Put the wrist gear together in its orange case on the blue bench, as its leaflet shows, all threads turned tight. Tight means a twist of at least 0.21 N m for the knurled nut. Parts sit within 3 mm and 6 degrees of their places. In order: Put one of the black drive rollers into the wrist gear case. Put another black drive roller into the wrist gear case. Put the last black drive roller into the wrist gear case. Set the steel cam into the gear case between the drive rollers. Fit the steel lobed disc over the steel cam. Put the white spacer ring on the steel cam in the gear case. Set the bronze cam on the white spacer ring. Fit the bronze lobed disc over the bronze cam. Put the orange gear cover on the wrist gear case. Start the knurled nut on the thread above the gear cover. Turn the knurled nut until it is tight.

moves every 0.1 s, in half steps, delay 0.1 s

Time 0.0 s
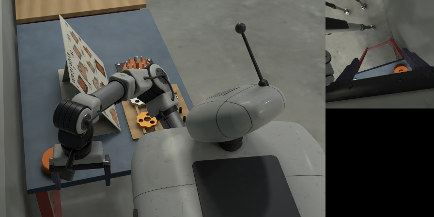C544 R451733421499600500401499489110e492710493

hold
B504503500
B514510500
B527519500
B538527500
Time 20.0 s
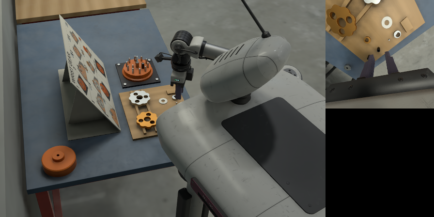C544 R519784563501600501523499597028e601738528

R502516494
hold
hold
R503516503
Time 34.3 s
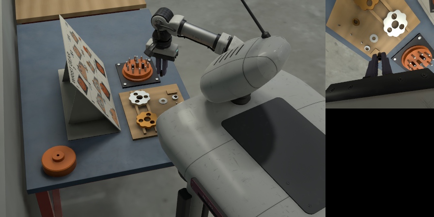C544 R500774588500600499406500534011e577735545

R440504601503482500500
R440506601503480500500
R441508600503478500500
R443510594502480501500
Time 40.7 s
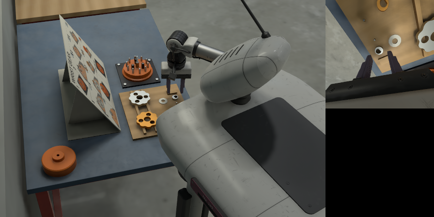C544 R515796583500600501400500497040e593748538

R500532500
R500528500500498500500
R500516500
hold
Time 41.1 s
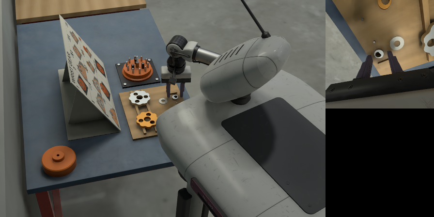C544 R515801583500600501400500495040e593750539

hold
R500500500500500500473
hold
hold
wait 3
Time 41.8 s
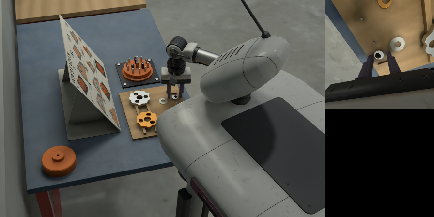C544 R515802583500600501400500495027e594751539

hold
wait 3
R500478500
R499454502
R493428508
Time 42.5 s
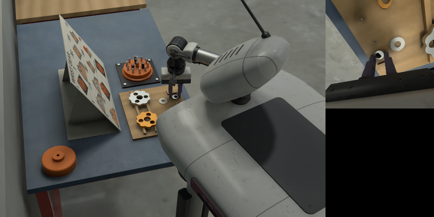C544 R515801583500600501400500495023e593750539

R485416514498502499500
R474422525500512500500
R467438535500524500500
R466460537500542500500
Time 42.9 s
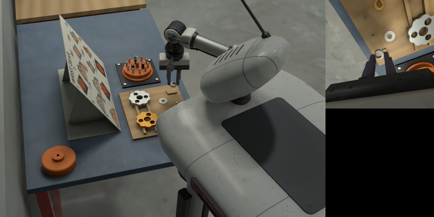C544 R512785586500600500400500498023e589742540

R469474534500560500500
R469484534500568500500
R466486537500570500500
R462490541501568498500
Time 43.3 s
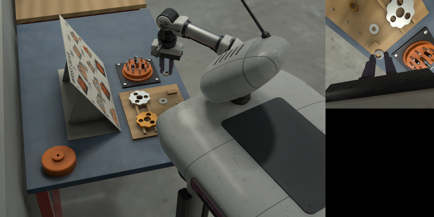C544 R506779593500600500406500535023e579737544

R459494544501568498500
R458496546502568501500
R457498547502570501500
R457500547502570501500
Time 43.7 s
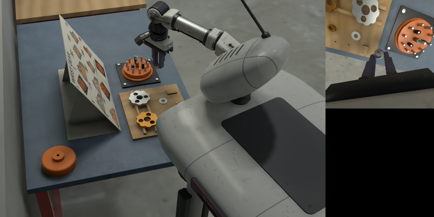C544 R498777602500600500434500575023e568734548

R458502543501568498500
R462502541501568498500
R465502538503568500500
R469502534502568501500
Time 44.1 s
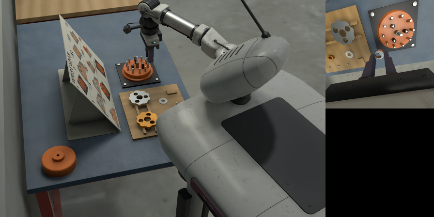C544 R489777611501600500478500597023e555733552

R472504529502562501500
R472506529500546500500
R471506531501528498500
R474510528501514498500
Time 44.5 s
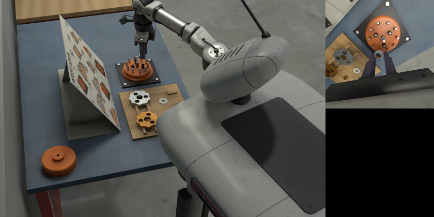C544 R483778618500600500520500598023e545734553

R478514523
R487512515
hold
hold
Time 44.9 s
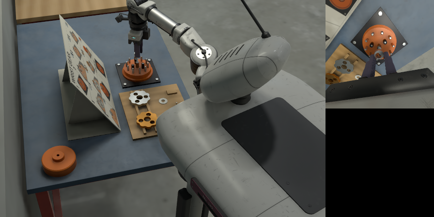C544 R479780623501600501526499596023e536736554

hold
hold
hold
R500502500
R500506503499498502500
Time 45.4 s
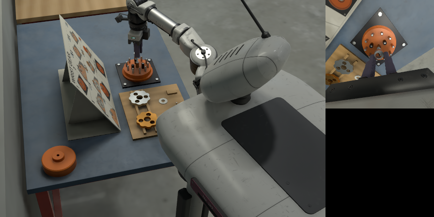C544 R479780623501600501526499597023e536736554

R500510503
R500510500
R500510500
R500512500
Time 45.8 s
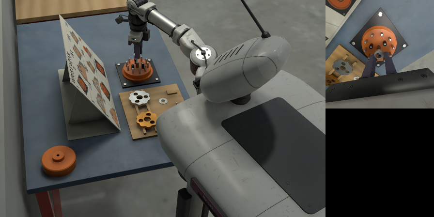C544 R479782623500600500525500597023e536737555

R500512500
R500512500
R500512500
R500514500
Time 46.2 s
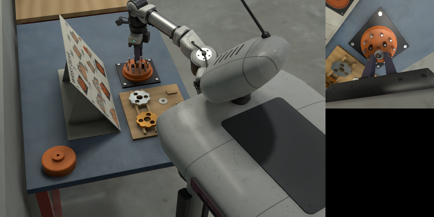C544 R479785623500600500525500597023e537738555

R500512500
R500512500
R500512500
R500512500
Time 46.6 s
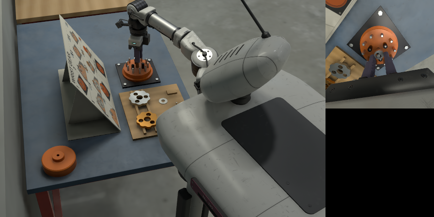C544 R479787623500600500525500597023e537739555

R500510500
R500510500
R500512500
R500512500
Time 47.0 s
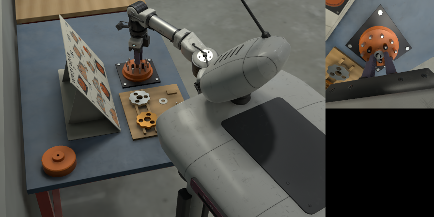C544 R479790623500600500525500597023e538740556

R500514500
R500512500
R500512500
R500512500
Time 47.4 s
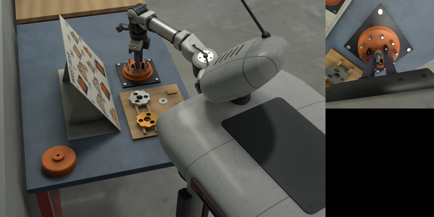C544 R479792623500600500525500597023e539741556

R500512500
R500512500
R500512500
R500510500
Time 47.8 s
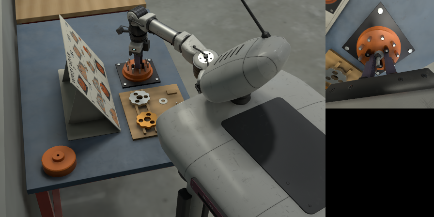C544 R479795623500600500525500597023e539743556

R500506500
hold
hold
R500502500500500500510
R500502500500500500508
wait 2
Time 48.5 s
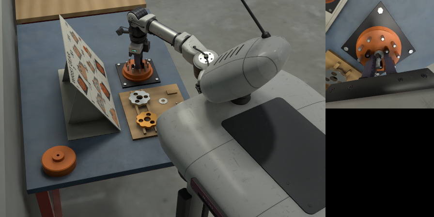C544 R479795623500600501525499597023e539743556

R500494500
R500472500
R500450500
R500434500
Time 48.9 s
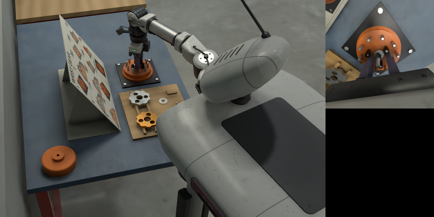C544 R479794623500600500525500597031e539742556

R500432494
R498442480
R498460459500504500540
R500474429500514500540
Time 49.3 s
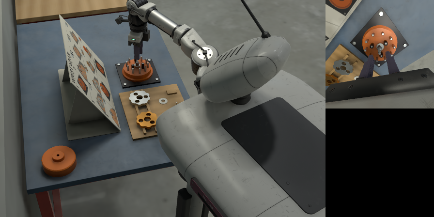C544 R479781622500600501525499597031e538736554

R501484403500522500540
R501492388500524500540
R501504382498526499540
R499518384498528499540e557498488
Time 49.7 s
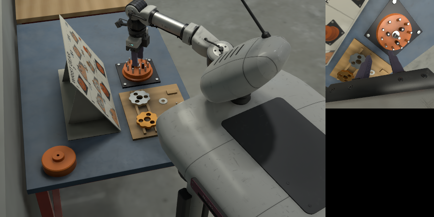C544 R478777604500600502537498593051e552730551

R500534395498526499533e549514495
R501556419497516500500
R500568445
R499562470
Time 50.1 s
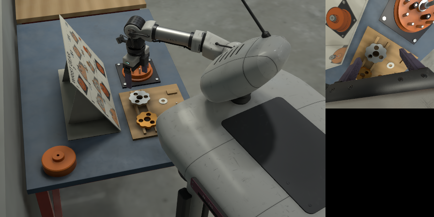C544 R478783583501600502552498585098e562730549

R500546487
R500524497500502500500
hold
R500500500500500500500
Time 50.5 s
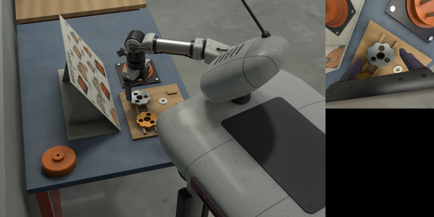C544 R478793579500600501553499585098e564734550

hold
R500504500
R499518502
R497528500
R499532502
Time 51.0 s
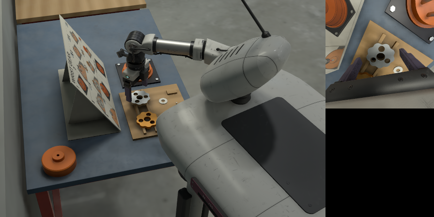C544 R478794579500600501553499585098e564735550

R500526500
R500514500
R500504500
R500500500500500500473
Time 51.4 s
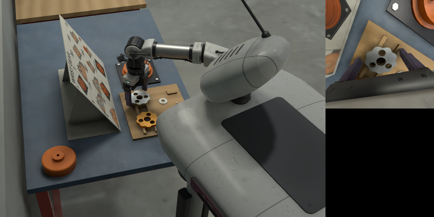C544 R478800579500600501552499585098e564737551

hold
hold
hold
hold
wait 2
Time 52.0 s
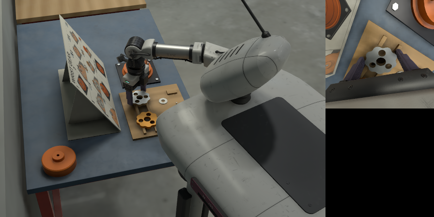C544 R478800579500600501553499585082e564737551

hold
R500478500
R499454502
R499426510
R499410520
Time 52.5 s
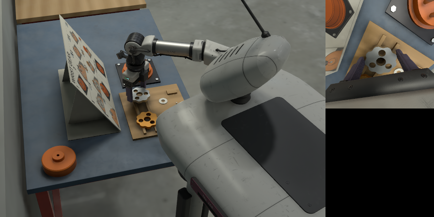C544 R478794579500600501553499585081e564735550

R496412544500508500500
R494428569500518500500
R493452591500528500500
R492472604500532500500
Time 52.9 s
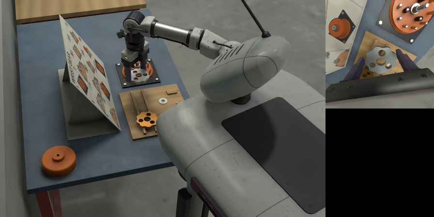C544 R477778590500600500559499580081e559729549

R493488610501534498500
R493498610503534500500
R494506600503534500500
R494508587502532501500
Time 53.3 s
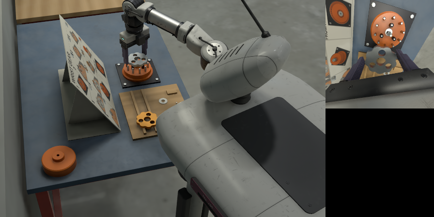C544 R476775612500600500577500564081e545731552

R496514570503520500500
R496520554
R497532531
R500540513
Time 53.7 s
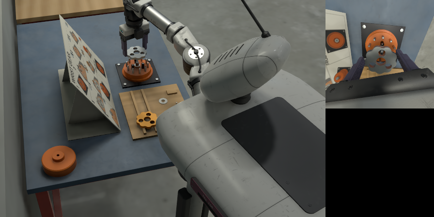C544 R475779625500600501584499554081e530736554

R503544503500500500500
R502536501
R500524500
hold
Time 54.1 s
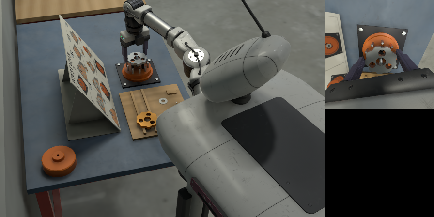C544 R475787626500600501584499554081e531740555

hold
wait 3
R500500500
R500504500
R500510500
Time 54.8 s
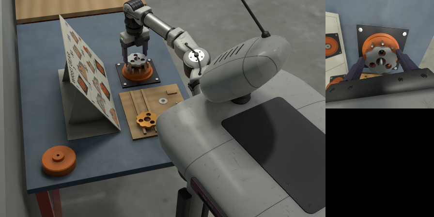C544 R475788626500600501584499554081e531740555

R501512498
R501510498
R502510501
R500510500
